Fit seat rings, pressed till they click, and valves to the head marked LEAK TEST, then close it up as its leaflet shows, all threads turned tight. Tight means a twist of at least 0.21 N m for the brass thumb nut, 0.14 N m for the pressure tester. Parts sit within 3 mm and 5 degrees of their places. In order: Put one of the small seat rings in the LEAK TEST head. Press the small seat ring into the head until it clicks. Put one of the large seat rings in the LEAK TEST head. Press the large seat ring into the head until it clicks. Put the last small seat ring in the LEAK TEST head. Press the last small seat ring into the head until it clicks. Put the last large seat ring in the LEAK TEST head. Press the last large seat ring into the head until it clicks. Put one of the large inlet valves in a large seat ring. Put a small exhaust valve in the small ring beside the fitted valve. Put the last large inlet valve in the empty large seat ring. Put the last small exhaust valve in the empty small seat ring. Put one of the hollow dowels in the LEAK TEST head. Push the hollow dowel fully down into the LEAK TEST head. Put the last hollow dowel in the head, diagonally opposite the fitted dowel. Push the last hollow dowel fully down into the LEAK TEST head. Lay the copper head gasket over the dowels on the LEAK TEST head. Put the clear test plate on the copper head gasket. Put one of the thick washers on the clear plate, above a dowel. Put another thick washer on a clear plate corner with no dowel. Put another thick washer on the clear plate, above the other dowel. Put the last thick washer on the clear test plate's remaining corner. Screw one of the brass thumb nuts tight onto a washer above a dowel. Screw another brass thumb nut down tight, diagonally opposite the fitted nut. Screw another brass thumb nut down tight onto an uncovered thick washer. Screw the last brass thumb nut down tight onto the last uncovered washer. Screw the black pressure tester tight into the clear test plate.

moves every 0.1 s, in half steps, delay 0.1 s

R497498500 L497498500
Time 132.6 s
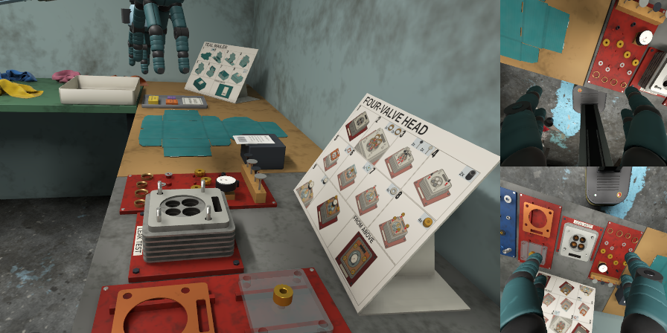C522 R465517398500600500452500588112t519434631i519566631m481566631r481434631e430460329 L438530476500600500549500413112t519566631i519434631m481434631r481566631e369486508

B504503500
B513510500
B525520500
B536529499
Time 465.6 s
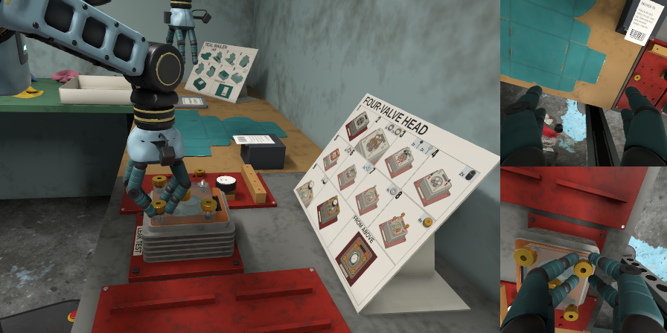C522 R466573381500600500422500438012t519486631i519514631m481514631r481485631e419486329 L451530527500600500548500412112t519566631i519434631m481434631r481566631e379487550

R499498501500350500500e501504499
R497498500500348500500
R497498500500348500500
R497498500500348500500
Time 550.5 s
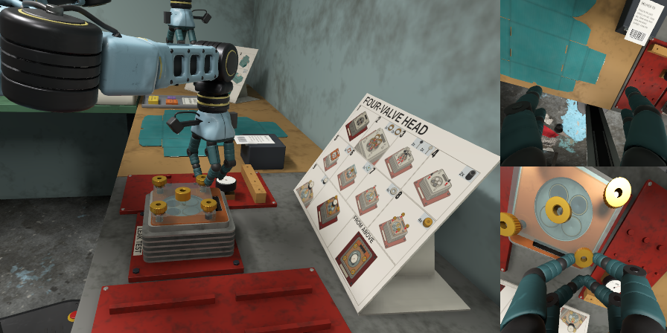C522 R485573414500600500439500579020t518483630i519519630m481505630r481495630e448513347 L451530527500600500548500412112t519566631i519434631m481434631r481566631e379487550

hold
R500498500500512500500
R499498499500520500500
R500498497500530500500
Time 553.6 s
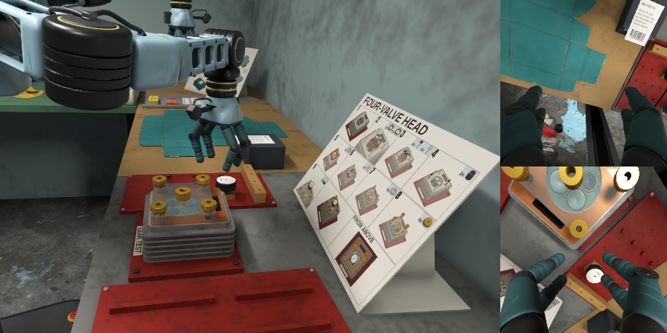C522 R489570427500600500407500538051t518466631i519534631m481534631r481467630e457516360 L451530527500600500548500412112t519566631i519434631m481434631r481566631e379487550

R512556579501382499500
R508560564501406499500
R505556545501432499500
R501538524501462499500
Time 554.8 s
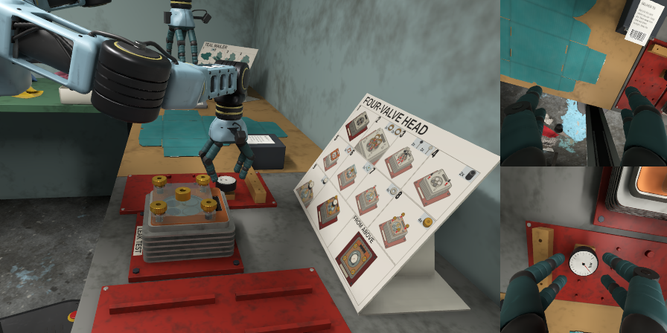C522 R492585442500600500407500463051t518466631i519534631m481534631r481466630e460522373 L451530527500600500548500412112t519566631i519434631m481434631r481566631e379487551

R499520499
R497512500
R497506500
hold
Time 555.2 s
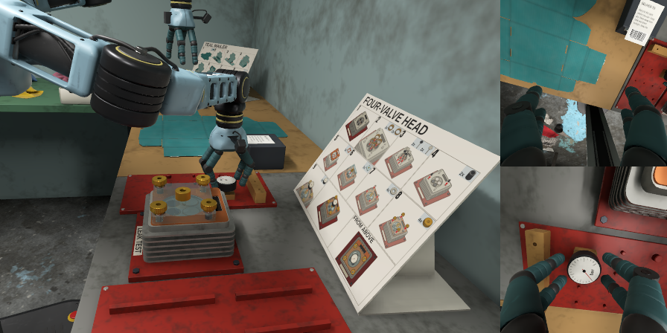C522 R492589442500600500407500463051t518466631i519534631m481534631r481466630e460524373 L451530527500600500548500412112t519566631i519434631m481434631r481566631e379487551

hold
hold
Rt500506500i500494500m500494500r500505500
Rt500512500i500488500m500488500r500511500
Rr500511500
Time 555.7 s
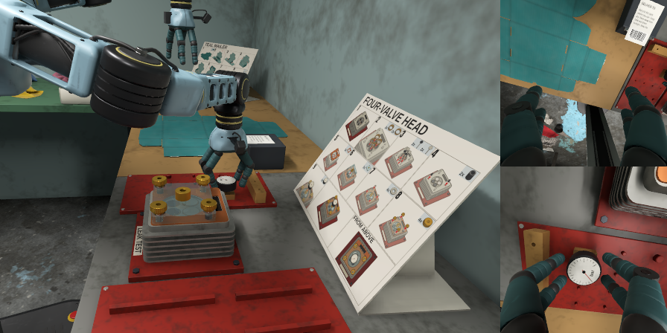C522 R492589442500600500407500463047t518469631i519532631m481532631r481468630e460524373 L451530527500600500548500412112t519566631i519434631m481434631r481566631e379487551

Rt500501500i500498500m500498500r500502500
Rt500502499i500495499m500495499r500505499
Rt500506498i500490497m500490497r500509498
hold
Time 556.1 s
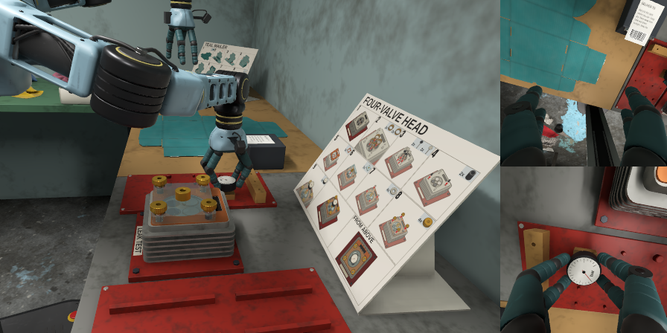C522 R492589442500600500407500463034t518475630i519525631m481525631r481475630e460524373 L451530527500600500548500412112t519566631i519434631m481434631r481566631e379487551

Rt500508499i500489498m500490498r500510498
Ri500490498
hold
hold
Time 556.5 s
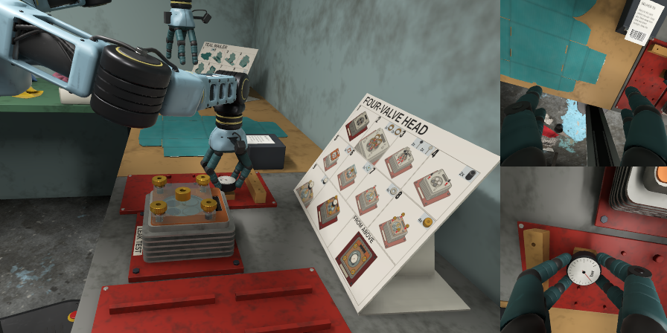C522 R492589442500600500407500463033t518476631i519525631m481525631r481476631e460524373 L451530527500600500548500412112t519566631i519434631m481434631r481566631e379487551

Rt500506498
R497496500
R497478500
R497456497500498500500
R495432491499486499500
R492418483499468499500
R484414466500432500500t500507498i500488497m500488497r500511497
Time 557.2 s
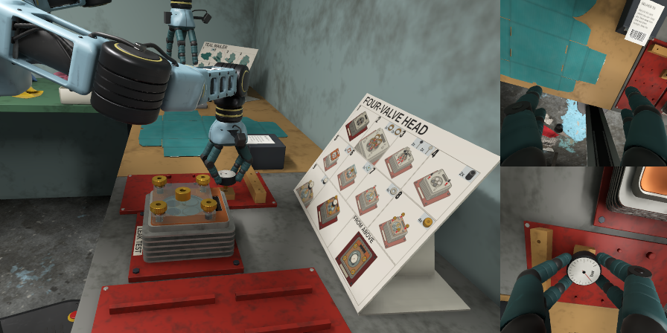C522 R491582441500600500409500459033t519476630i519525631m481525631r481476631e460520371 L451530527500600500548500412112t519566631i519434631m481434631r481566631e379487551

R477420447500400500500t500508498i500486496m500486496r500513496
R472432433499378501500t500509498i500484496m500485496r500514496
R470442429499368501500
R470454429499364501500
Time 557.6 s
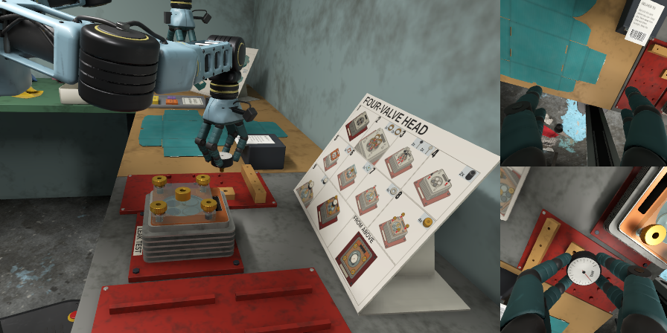C522 R488569433501600500445501417032t519476630i519524631m481524631r481476630e457514361 L451530527500600500548500412112t519566631i519434631m481434631r481566631e379487551

R470460429499364501500
R470466429499364501500
R471470426499364501500
R469474427499362501500
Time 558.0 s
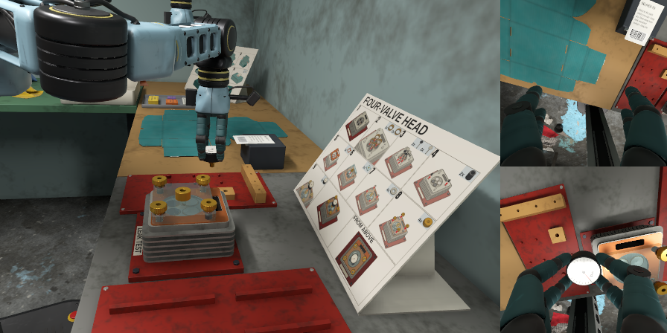C522 R483562421501600500521500402032t519476630i519524631m481524631r481476630e451510349 L451530527500600500548500412112t519566631i519434631m481434631r481566631e379487551

R469478427499362501500
R470482429500364500500
R470488429499366501500
R470496431499370501500
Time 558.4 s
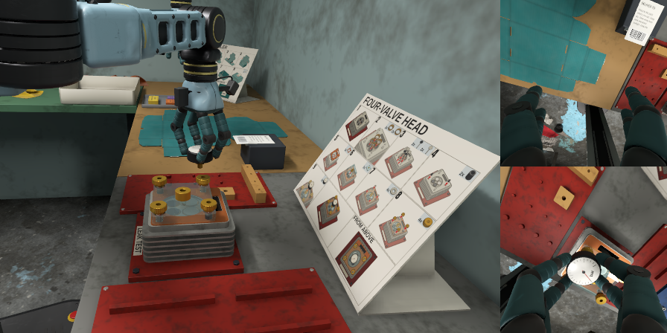C522 R479559408501600500585500448032t519476630i519524631m481524631r481476630e441505339 L451530527500600500548500412112t519566631i519434631m481434631r481566631e379488550

R472504436499376501500
R479514449499398501500
R482524461500424500500
R491520479500456500500
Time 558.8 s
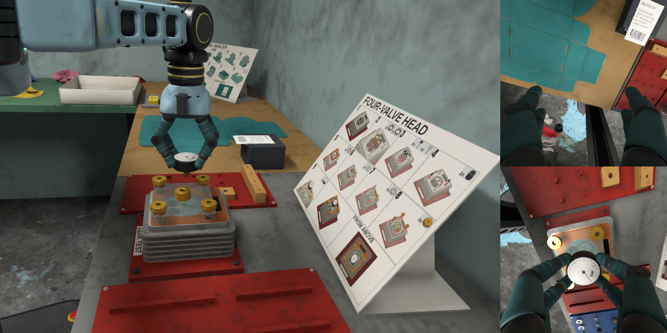C522 R475560398500600500599500514032t519476630i519524631m481524631r481476630e432501333 L450530527500600500548500412112t519566631i519434631m481434631r481566631e379488550

hold
hold
hold
hold
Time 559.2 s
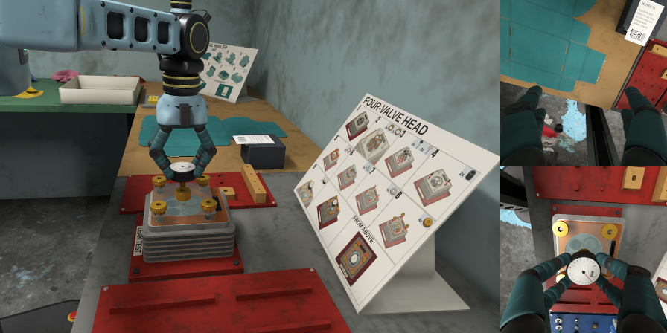C522 R474562396500600500596500527032t519476630i519524631m481524631r481476630e431500332 L451530527500600500548500412112t519566631i519434631m481434631r481566631e379488550

R497502500499478501500
R497508500499454501500
R497514500500436500500
R497514500499434499500
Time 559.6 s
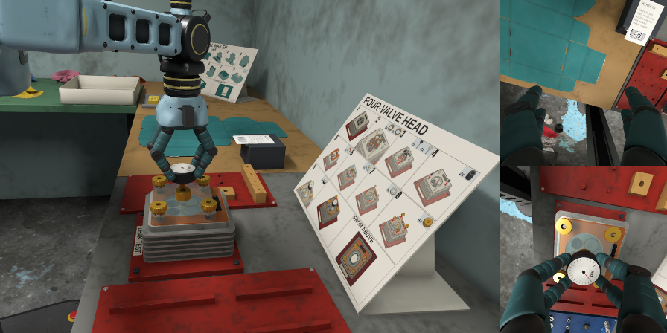C522 R474564396500600500589500546032t519476630i519524631m481524631r481476630e432500333 L451530527500600500548500412112t519566631i519434631m481434631r481566631e379488550

R497512500499454499500
R496508501500476500500
R497506500i501485495m501486496r501514496
R497502500
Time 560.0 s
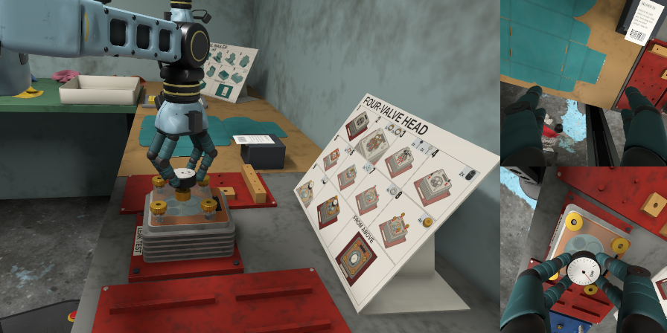C522 R474566396500600500577500564031t519476630i519524631m481524631r481476630e432501333 L451530527500600500548500412112t519566631i519434631m481434631r481566631e379488550

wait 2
Ri501485495m501486495r501514496
Ri501485495m501486495r501514496
Ri501485495m501486496r501514496
R496500501500502500500i501485495m501486496r501514496
R496500501500512500500i501485495m501486496r501514496
R496500501500532500500i501485496m501486496r501514496
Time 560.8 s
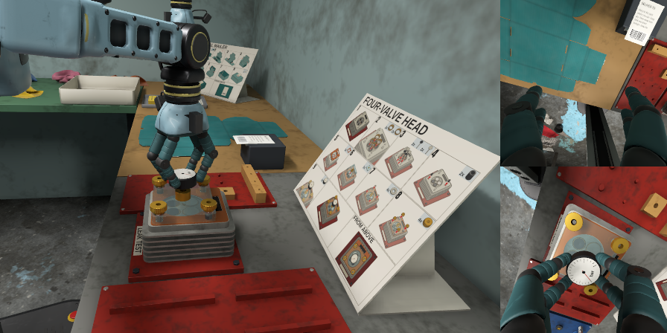C522 R474566396500600500578500563031t519476630i519524631m481524630r481476630e432501333 L451530527500600500548500412112t519566631i519434631m481434631r481566631e379487550

R496500501500570500500i501485496m501486496r501514496
R496500501499608499500i501485496m501486496r501514496
R496500501499634499500i501485495m501486496r501514496
R497500500500644500500i501485495m501486496r501514496
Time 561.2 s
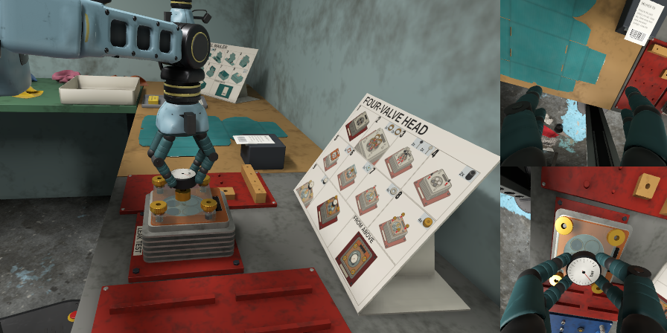C522 R474566396500600500597500525031t519476630i519524631m481524630r481476630e432501333 L451530527500600500548500412112t519566631i519434631m481434631r481566631e379488550

R497500500501646499500i502485495m502486496r502514496
R497500500501646499500i502485496m502486496r502514496
R497500500500646497500i502485496m502486496r502514496
R497500500500646500500i502485496m502486496r502514496
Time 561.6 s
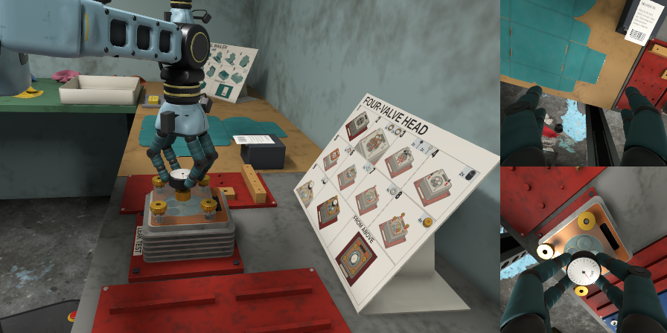C522 R474566396500600500582500443031t519476630i519524631m481524630r481476630e432500333 L451530527500600500548500412112t519566631i519434631m481434631r481566631e379488550

R497500500500646500500i502485495m502486496r502514496
R497500500500646500500i502485495m502486496r502514496
R497500500500646500500i502485495m502486496r502514496
R497500500499646499500i502485496m502486496r502514496
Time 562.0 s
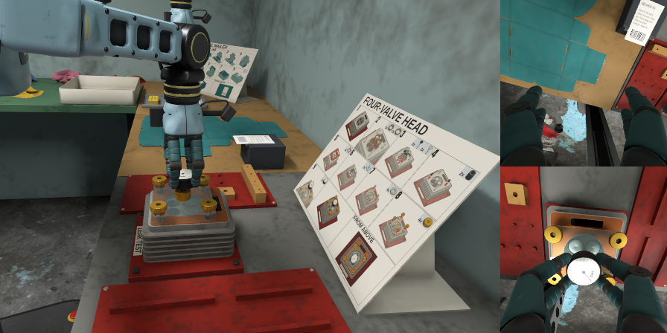C522 R474566396500600500510500401031t519476630i519524631m481524630r481476630e432500333 L451530527500600500548500412112t519566631i519434631m481434631r481566631e379488550

R497500500499646499500i502485496m502486496r502514496
R497500500499646499500i502485496m502486496r502514496e501510501 Le503500500
R497500500500646500500i502485496m502486496r502514496
R497500500501646499500i502485496m502486496r502514496
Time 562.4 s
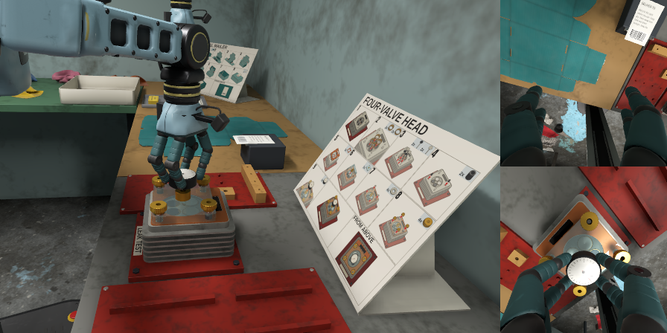C522 R474566396500600500431500428031t519476630i519524631m481524630r481476630e432501333 L451530527500600500548500412112t519566631i519434631m481434631r481566631e379487550

R497500500500646500500i502485495m502486496r502514496
R497500500500646500500i502485495m502486496r502514496
R497500500500644500500i502485496m502486496r502514496
R497500500500644500500i502485496m502486496r502514496
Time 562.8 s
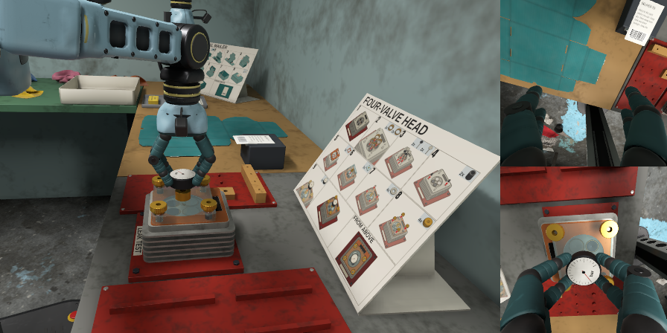C522 R474566396500600500400500505031t519476630i519524631m481524630r481476630e432501333 L451530527500600500548500412112t519566631i519434631m481434631r481566631e379487550

R497500500500646500500i502485496m502486496r502514496
R496500501500646500500i502485496m502486496r502514496
R496500501500646500500t499509498i502485496m502486496r502514496
R496500501500646500500i502485496m502486496r502514496
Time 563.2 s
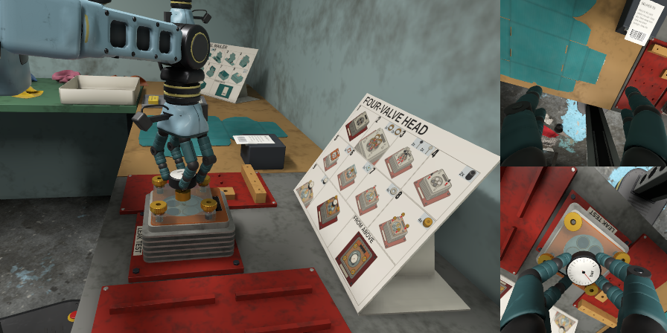C522 R474566396500600500439500579031t519476631i519524631m481524630r481476630e432501333 L451530527500600500548500412112t519566631i519434631m481434631r481566631e379487550

R497500500500646500500i502485496m502486496r502514496
R497500500500638500500i502485495m502486496r502514496
R497500500500598500500i502485495m502486496r502514496
Ri502485495m502486496r502514496
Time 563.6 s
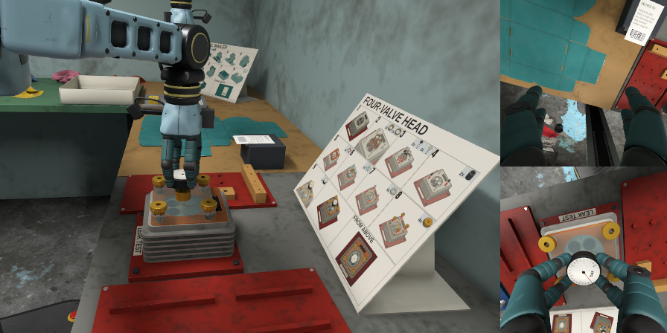C522 R474566396500600500517500598031t518476631i519524631m481524630r481476630e432501333 L451530527500600500548500412112t519566631i519434631m481434631r481566631e379487550

Ri502485495m502486496r502514496
Ri502485496m502486496r502514496
Ri502485496m502486496r502514496
Rt500507498i502489497m502489497r502511497
R496500501500488500500t500502499i501496499m501496499r501504499
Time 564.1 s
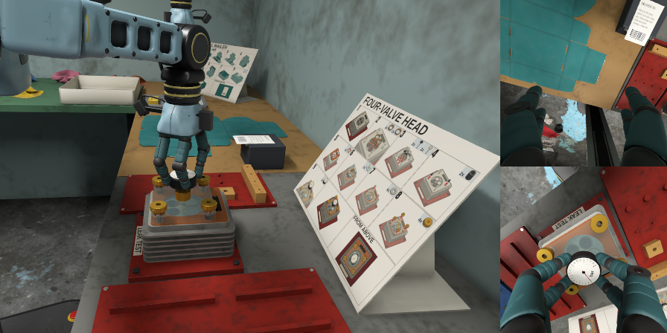C522 R474566396500600500530500595031t519476631i519524631m481524630r481476630e432501333 L451530527500600500548500412112t519566631i519434631m481434631r481566631e379487550

R496500501500468500500t500499500i500501500m500501500r500499500
R496500501500426500500t500497500i500503500m500503500r500497500
R496500501500388500500t500496500i500504500m500504500r500496500
R497500500500360500500
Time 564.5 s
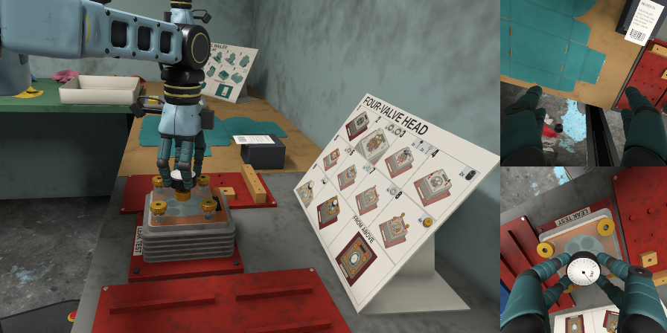C522 R474566396500600500496500600037t519473631i519527631m481527631r481473631e432501333 L451530527500600500548500412112t519566631i519434631m481434631r481566631e379487550

R497498500500352500500
R497498500500350500500
R497498500500350500500t500499500i500501500m500501500r500499500
R497500500500348500500i500501500
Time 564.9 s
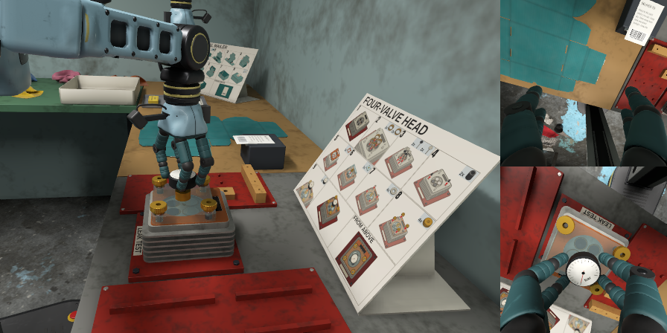C522 R474566396500600500420500560041t519471631i519529631m481528630r481471631e432500333 L451530527500600500548500412112t519566631i519434631m481434631r481566631e379487550

R499498501500348500500
R499498501500348500500m500501500
R499498501500348500500
R497500500500348500500
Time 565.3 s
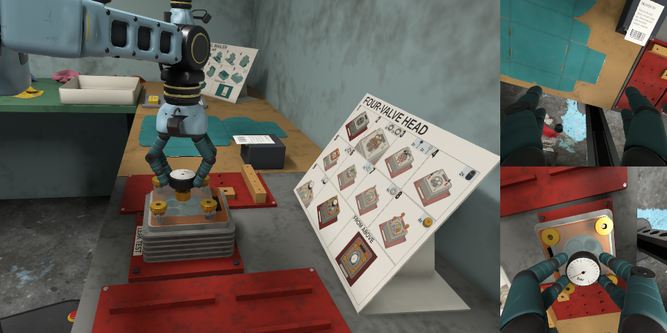C522 R474566396500600500403499475042t519471631i519529631m481529630r481471631e432500333 L451530527500600500548500412112t519566631i519434631m481434631r481566631e379487550

R497498500501350499500
R497498500501350499500
R497498500500350500500t500499501m500501501r500499501
R497498500500348500500
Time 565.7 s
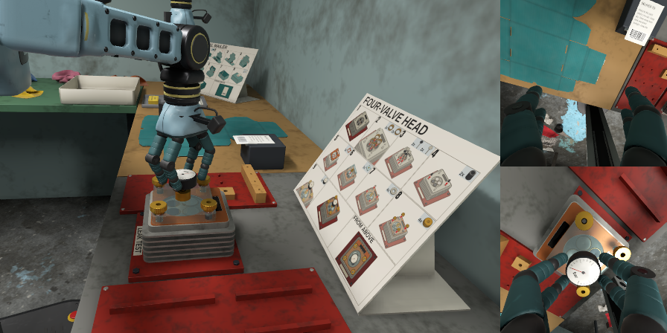C522 R474566396500600500458500409042t519471631i519529631m481530631r481471631e432500333 L451530527500600500548500412112t519566631i519434631m481434631r481566631e379487550

R497498500500348500500
R497498500500348500500
R496500501500348500500
R497500503500348500500
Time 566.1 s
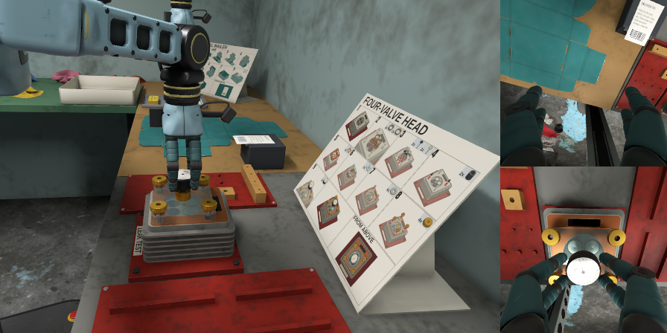C522 R474566396500600500545500411043t519470631i519529631m481530631r481470631e432500333 L451530527500600500548500412112t519566631i519434631m481434631r481566631e379487550

R499500501500350500500
R499498501500350500500
R497498500500350500500e503506500
R497498500500348500500
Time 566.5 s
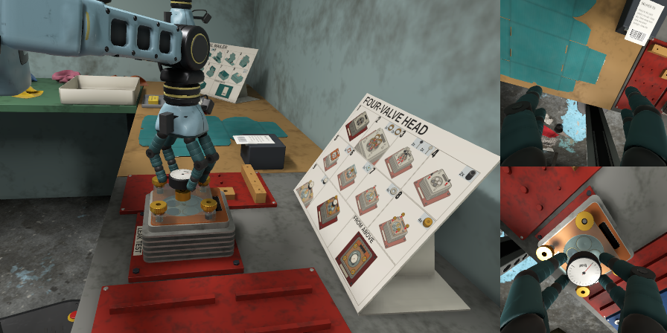C522 R474567396500600500598500479043t519470631i519529631m481530631r481470631e432500333 L451530527500600500548500412112t519566631i519434631m481434631r481566631e379488550

R497498500500348500500
R497498500500348500500
R497498500500356500500
R497498500500398500500
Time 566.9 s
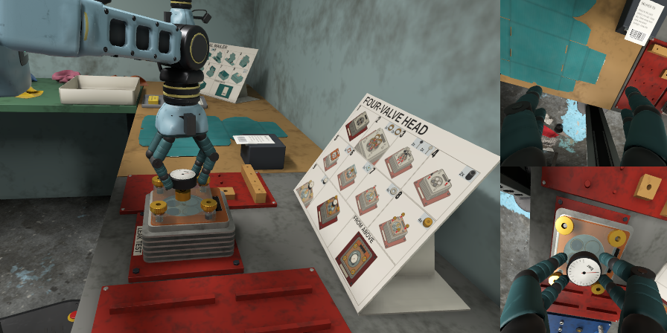C522 R474566396500600500578500562043t519470631i519529631m481530631r481470631e432500333 L451530527500600500548500412112t519566631i519434631m481434631r481566631e379488550

hold
hold
hold
R499500501500500500500
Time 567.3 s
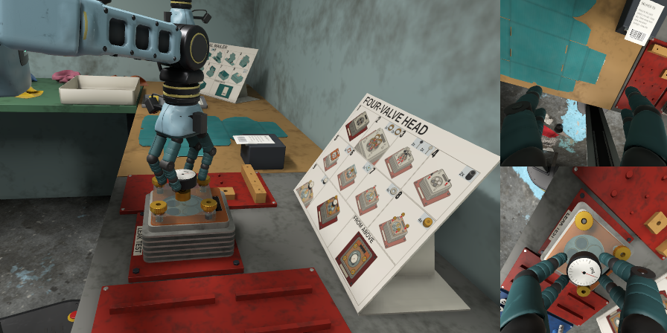C522 R474566396500600500562500579043t519470631i519529631m481530631r481470631e432500333 L451530527500600500548500412112t519566631i519434631m481434631r481566631e379488550

hold
hold
R497498500500514500500t500506500i500496501m500494500r500506500
R496498501500532500500
R497498500500574500500i500495500
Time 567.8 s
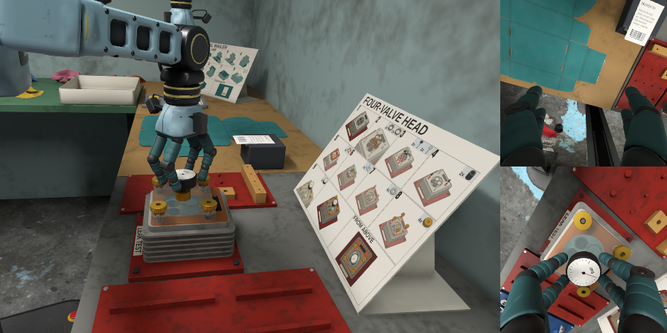C522 R474566396500600500567500574037t519474632i519527631m481527631r481473632e432500333 L451530527500600500548500412112t519566631i519434631m481434631r481566631e379488550

R497498500500612500500t500506500i500494500m500494500r500506500
R497498500500638500500t500503499i500496499m500496499r500504499
R497498500500648500500t500507498i500490497m500489497r500510497
R497500500499650499500t500510497i500484495m500483495r500516495
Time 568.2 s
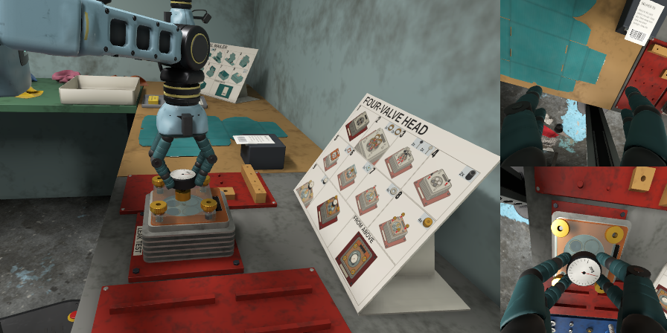C522 R474567396500600500599500512033t519476631i519525631m481526632r481476631e432500333 L451530527500600500548500412112t519566631i519434631m481434631r481566631e379488550

R497498500499652499500t500511496i500482494m500481494r500517494
R497498500499652499500i500483495
R497498500501652499500i500484495
R497498500501652499500m500483494
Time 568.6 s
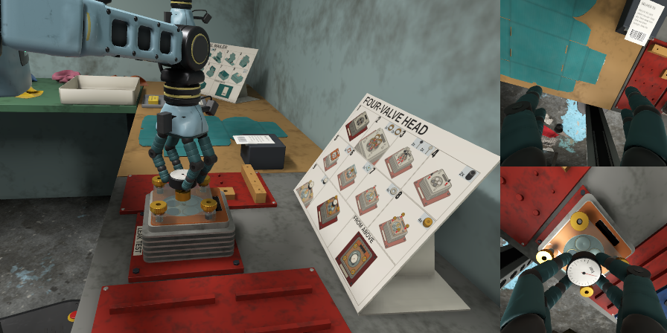C522 R474567396500600499572500430031t519477631i519524631m481524631r481477631e432500333 L451530527500600500548500412112t519566631i519434631m481434631r481566631e379488550

R497498500501652499500
R497498500500652500500
R497498500500650500500
R497498500500650500500
